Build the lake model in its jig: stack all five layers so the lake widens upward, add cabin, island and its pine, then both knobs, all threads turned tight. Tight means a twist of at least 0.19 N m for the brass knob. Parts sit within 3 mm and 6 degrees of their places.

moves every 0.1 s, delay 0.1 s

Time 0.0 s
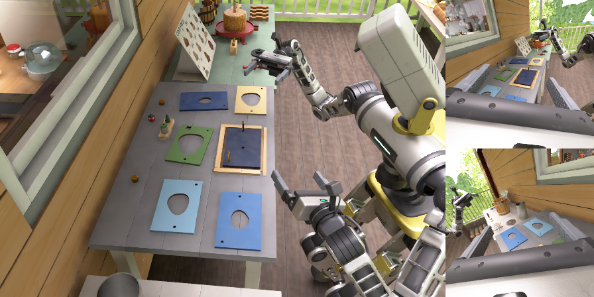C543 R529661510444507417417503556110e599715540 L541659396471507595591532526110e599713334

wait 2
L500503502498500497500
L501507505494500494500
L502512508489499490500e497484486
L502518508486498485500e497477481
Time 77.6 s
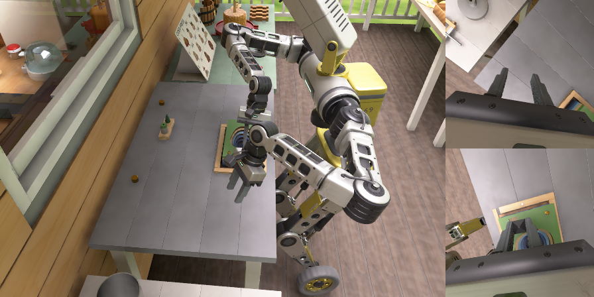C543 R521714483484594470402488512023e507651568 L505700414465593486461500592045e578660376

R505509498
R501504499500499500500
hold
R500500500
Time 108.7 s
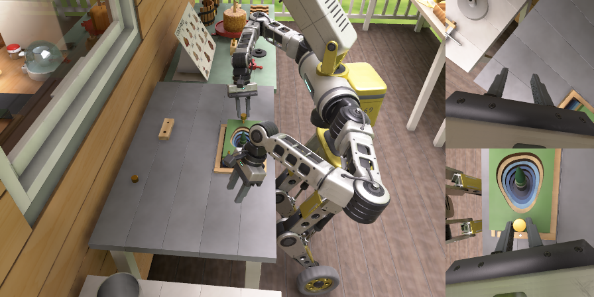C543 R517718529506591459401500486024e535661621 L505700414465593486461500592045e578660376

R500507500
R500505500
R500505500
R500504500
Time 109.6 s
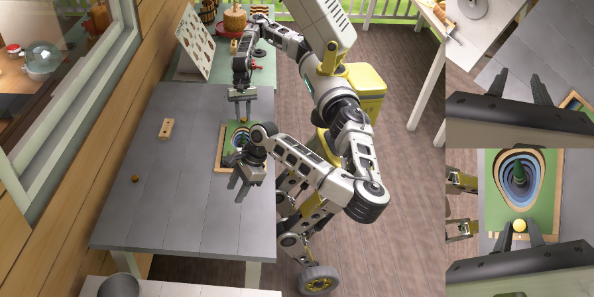C543 R517722529506591459401500486034e535663620 L505700414465593486461500592045e578660376

hold
R500500500503500501500
R500501500506501501500
R500501500510501502500
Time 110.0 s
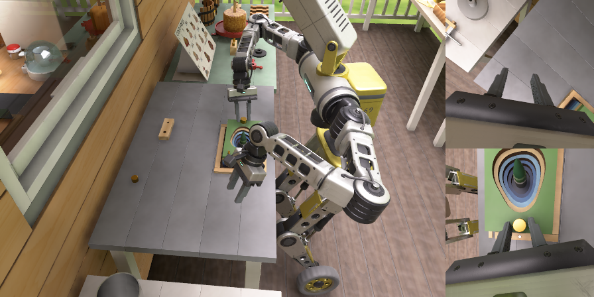C543 R517722529505592460401500486032e534663620 L505700414465593486461500592045e578660376

R500501501513500502500
R500501501515500502500e477485477
R499501501516500502500
R499500500516500502500
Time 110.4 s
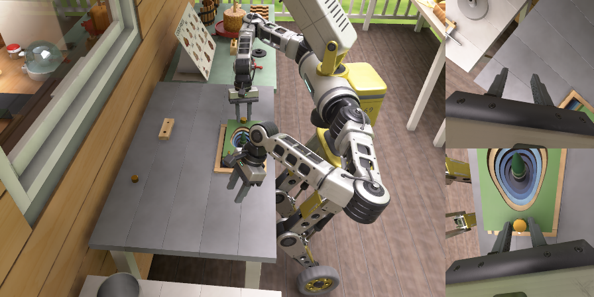C543 R517722530502597477401499487032e527659613 L505700414465593486461500592045e578660376

R500500500514500501500
R500500501511500501500
R500500501507500501500
hold
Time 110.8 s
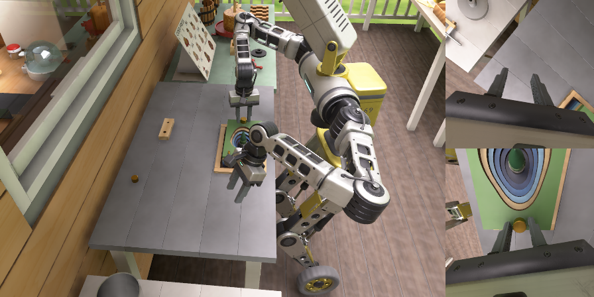C543 R517722530500600497401500486032e519654602 L505700414465593486461500592045e578660376

R500501500501500500500
hold
hold
hold
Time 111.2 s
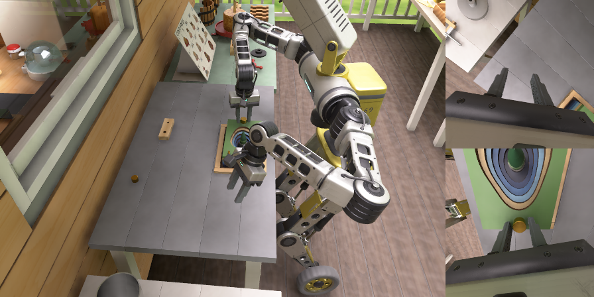C543 R517722530500600500401500486032e518654601 L505700414465593486461500592045e578660376

R500500500500496500500
R500500500500476500500
R500500500500454500500
R501500500500443500500
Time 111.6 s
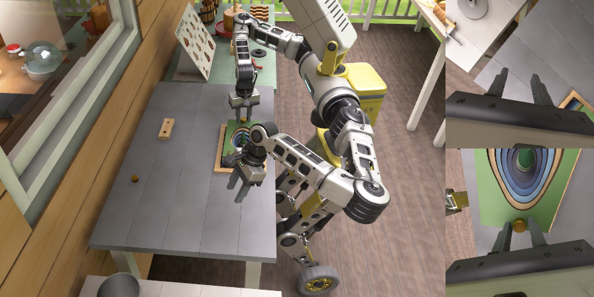C543 R517723530500600500407500464032e518654601 L505700414465593486461500592045e578661376

R500500500500441500500e500500499
R500500500500440500500
R500500500500440500500
R500500500500440500500e500500499
